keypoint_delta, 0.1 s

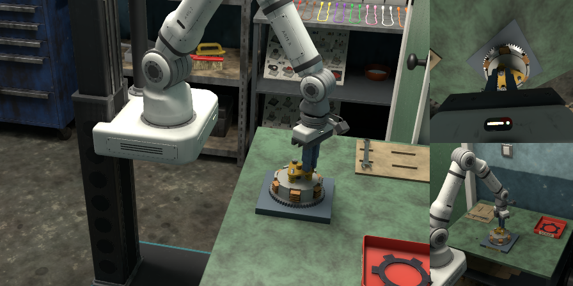R 247 780 1279, 0 100 0, -71 0 -70, 16. Base. Camera 890, 0 49 87, 100 -1 0

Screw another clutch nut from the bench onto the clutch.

R500500500489500489511500511 B500500500
